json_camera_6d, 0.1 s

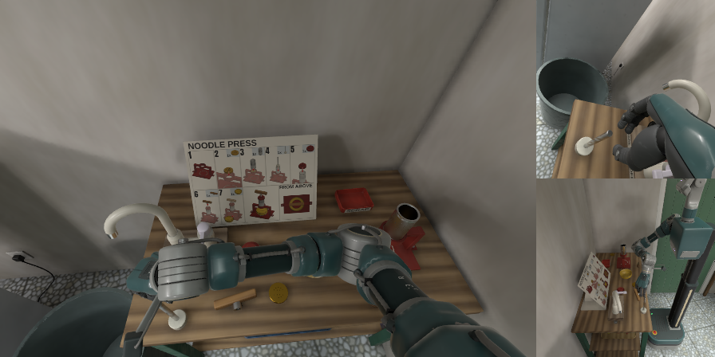R -228 248 513, -1 67 75, -94 -26 22, 24, tips 15 27 125, 23 66 126, 7 66 125, -10 40 66, -21 39 60. Base. Camera 1543, 0 -66 -75
{"arm": {"position": [-0.228, 0.248, 0.513], "rotation": [-0.344, 0.698, -0.628, -0.939, -0.263, 0.222], "gripper": 0.024, "thumb": [0.015, 0.027, 0.125], "index": [0.023, 0.066, 0.126], "middle": [0.007, 0.066, 0.125], "ring": [-0.010, 0.040, 0.066], "little": [-0.021, 0.039, 0.060]}, "base": [0.000, 0.000, 0.000]}

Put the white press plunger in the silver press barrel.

{"arm": {"position": [-0.232, 0.254, 0.516], "rotation": [-0.344, 0.698, -0.628, -0.939, -0.262, 0.222], "gripper": 0.024, "thumb": [0.015, 0.027, 0.124], "index": [0.023, 0.066, 0.126], "middle": [0.007, 0.066, 0.126], "ring": [-0.010, 0.040, 0.066], "little": [-0.021, 0.039, 0.060]}, "base": [0.000, 0.000, 0.000]}
